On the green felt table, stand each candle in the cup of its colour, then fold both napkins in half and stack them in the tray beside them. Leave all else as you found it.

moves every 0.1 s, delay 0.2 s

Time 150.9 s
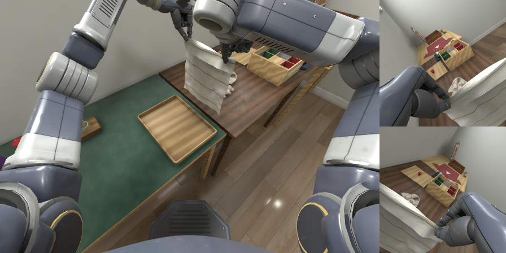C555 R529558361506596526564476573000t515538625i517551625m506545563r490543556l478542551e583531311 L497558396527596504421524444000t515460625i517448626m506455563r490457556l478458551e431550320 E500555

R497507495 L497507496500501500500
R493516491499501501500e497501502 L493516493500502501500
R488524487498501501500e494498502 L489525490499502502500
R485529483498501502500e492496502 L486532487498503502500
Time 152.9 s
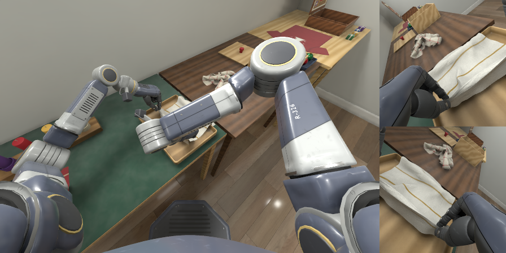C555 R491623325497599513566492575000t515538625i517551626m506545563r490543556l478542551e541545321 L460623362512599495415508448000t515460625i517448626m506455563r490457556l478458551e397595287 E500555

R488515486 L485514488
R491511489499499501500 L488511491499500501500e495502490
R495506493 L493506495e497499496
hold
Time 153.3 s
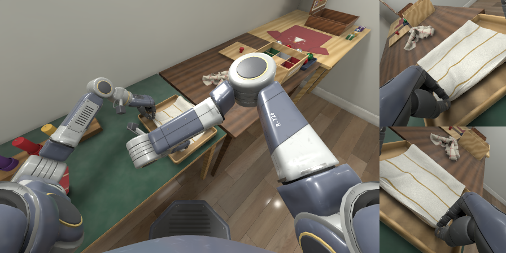C555 R485630320496599511566494575000t515538625i517551626m506545563r490543556l478542551e534551320 L454630356511599494415506448000t515460625i517448626m506455563r490457556l478458551e395599280 E500555

hold
L500499500501500501500
hold
hold
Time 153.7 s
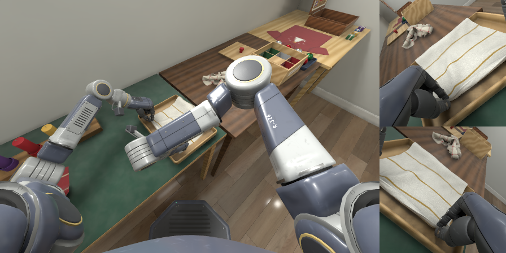C555 R484630319496599511566495575000t515538625i517551626m506545563r490543556l478542551e533552320 L453631356510599494415505448000t515460625i517448626m506455563r490457556l478458551e395599279 E500555

L499498501t503478491i504523490
R501499498t502513495i502489495m500500502r500499502l500499501 Lt502488495i502513495m500500502r500501502l500501501
R501498498t501494499i499511501m500499506r500498507l500499503 L500497500t500507499i499492500m500501507r500501503l501501503
R501497498t500481500i498523501m500497509r500498506l501497506 L500496500t500520500i498478500m500500508r500502508l501502507
R501496498t500478500i498525500m500498506l501498507 L499495500t500522499i498475499m500500506r500501505l500501505
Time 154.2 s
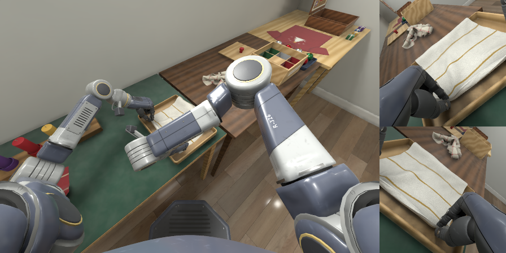C555 R484630319496599511566495575000t515538624i516553626m506544565r490542558l478541552e533551320 L453630356510599494415505448000t515462625i517447626m506456566r490458557l478459552e395599279 E500555

R501494499t500484500i499516499m500500502r500500502 L501495499t500516500i499482499l500501503
R502491500500500501500m500500502r500500502 L502491500i500494500m500500502r500500502l500500502
R505487502499500501500t500495500m500501503r500500502 L504486503499500501500m500501503
R514482508498500501500r500500502 L512480510499500502500r500500502
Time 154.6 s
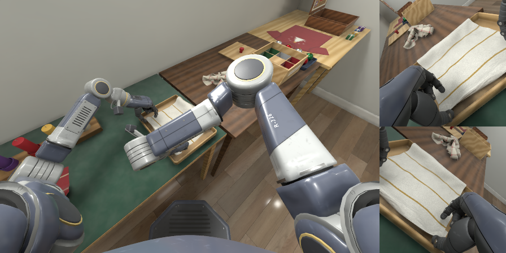C555 R484628319496599510565495575024t515520624i515576625m506543571r490541563l479539559e534550320 L453629356510599494415505448027t515481624i515424625m506456572r490459563l478461557e395598280 E500555

R524479516498500502500t500500501r500500502e533482503 L521477518499500502500r500500502l500500502
R531484522t500501500e540481502 L529482524499500502500
R533490524499500502500e543486500 L531490526499500502500r500501501
R527494520 L526494521499500502500l501500500
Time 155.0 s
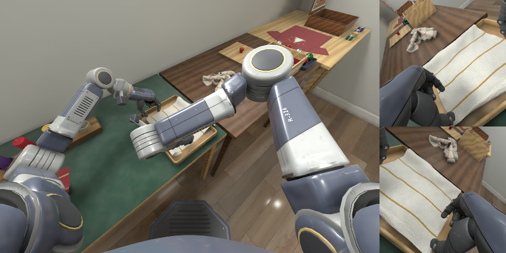C555 R493620326493599508566498576028t515517625i515576625m506543574r490541565l479539559e547543321 L461620364507599492415502448027t515483624i515424626m506457574r490459566l478461559e398590292 E500555

R519496514499500500500 L519495515
R510497506 L510497507
R503499501500500500500
hold
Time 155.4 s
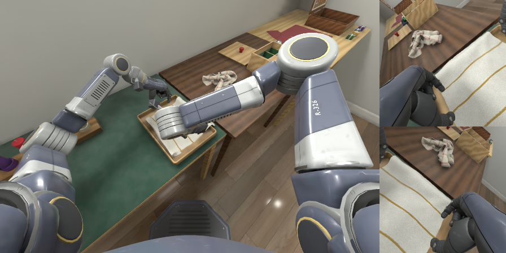C555 R501618332492599506566500576027t515518624i515576625m506543574r490541566l479539559e558541320 L469618371505599491415500448027t515483624i515424626m506457574r490460566l479461560e404586301 E500555

hold
hold
hold
R499504499 L500505498
R498511499 L499511496
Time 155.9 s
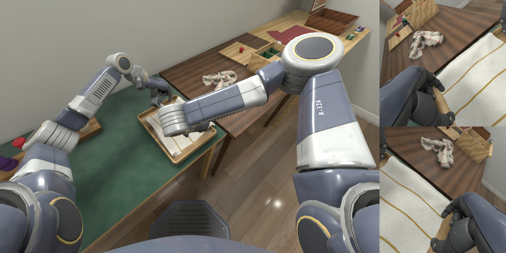C555 R502618332492599506565500576027t515518624i515576625m506543574r490541566l479539559e559541321 L469618371505599491415500448027t515483624i515424626m506457574r490460566l479461560e404586300 E500555

R497518500500501500500 L497518495500499500500e497508493
R496521500501502500500 L497522495500498500500
R497519499501502500500e490510502 L498520496500498500500
R499514499 L500515497
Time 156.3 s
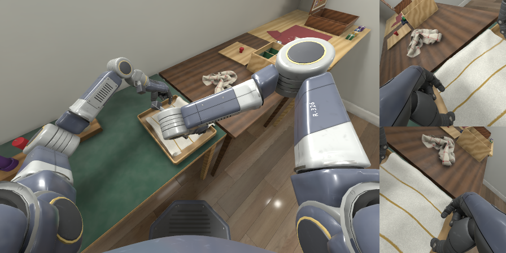C555 R500624333492600506566500575027t515518624i515576625m506543574r490541566l479539559e556546322 L468624370506599491415500447027t515483624i515424626m506457574r490460566l479461560e403590298 E500555

R500511499 L500512498501499501500
R500511499 L500510499
R501509500 L501507499
R501505500 L501505499
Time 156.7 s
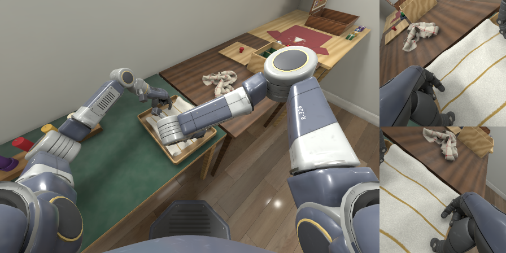C555 R500631333492599507567500574027t515518624i515576625m506543574r490541566l479539559e553549322 L468631369505600492416500445027t515483624i515424626m506457574r490460566l479461560e404593296 E500555

R501502499 L501503499
hold
Ri500499500 L500502499499500500500t500499500
hold
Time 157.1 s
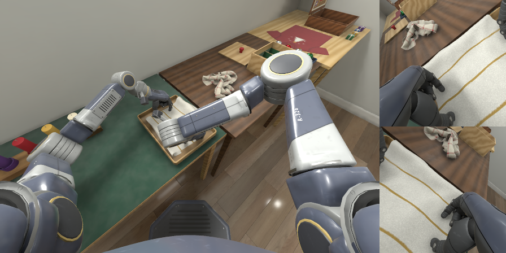C554 R500633333492599507567500574027t515518624i515576625m506543574r490541566l479539559e553550322 L468633370505600492416500445027t515483624i515424626m506457574r490460566l479461560e404594296 E500555

R501501499500501500500t500504500i500496500 Lt500496500i499505500
Ri500495500 Lt500495500
Li500506500
Rt500504500i500495500 Lt500496500i500507500
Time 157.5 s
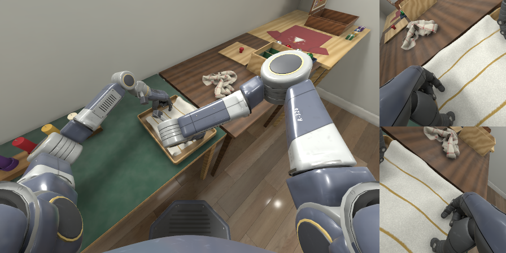C554 R500633333492599508568500573025t515519624i515575625m506543574r490541566l479539559e553550322 L468633370506599492416500445025t515481624i515425626m506457574r490460566l479461560e404594296 E500555

Rt500504500i500495500 L500502499t500496500i500507500
Ri500495500 Lt500496500i500508499
Rt499504500i500495500 Lt500496500i501508499
Rt499504500i500495500 Lt500495500i501507500
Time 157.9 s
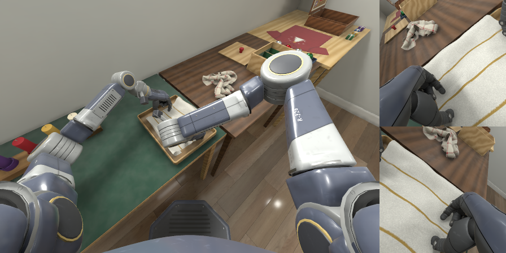C554 R500633333492599508568500573020t515522624i515570625m507543574r490541566l479539559e553550322 L468632370506599492416500445018t515476624i515431626m506457574r490460566l479461560e404594296 E500555

Rt499504500i500495500 Lt500495500i501505500
Rt500505500i501494500 Lt500495500i501506500
Rt500505500i501494500 Lt500494500i501507500
Rt500505500i501494500 Lt500494500i501507500
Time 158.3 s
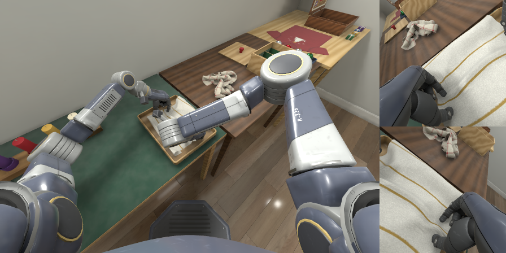C554 R500633333492599508568500573014t515526624i515565626m507543574r490541566l479539559e553550322 L468632370506599492416500445011t515473625i516437626m506457574r490460566l479461560e404593296 E500555

Rt500505500i501494500 Lt500493499i500503499
Rt499505500i500494500 Lt499492499
Rt499505500i500494500 Lt499493499
Rt499506500i500494500 Lt499494500
